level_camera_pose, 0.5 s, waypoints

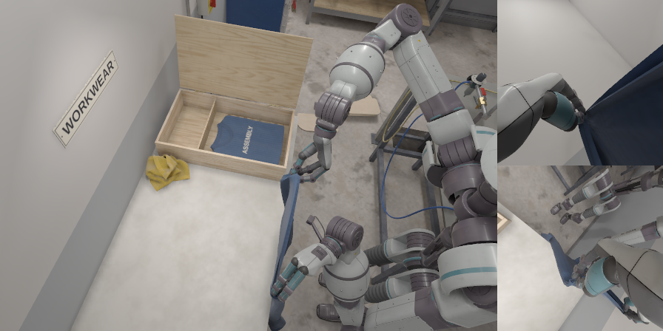R 215 869 541, -71 65 -28, 71 61 -35, 0, tips 22 55 151, 37 65 154, 7 66 153. L 141 867 167, -59 54 -59, 42 84 35, 0, tips 21 -55 151, 29 -70 154, 5 -69 153. Base. Camera 2146, 5 84 54, 100 -6 0
R554717385429565472571561465000t500500500i500500500m500500500 L535717292441554441542584535000t500500500i500500500m500500500 B500500500

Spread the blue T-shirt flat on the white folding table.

R545730387428565476569564467000t503524488i493482491m500491496 L527730293440566455556575536000t504474488i500521491m501508496 B499500500
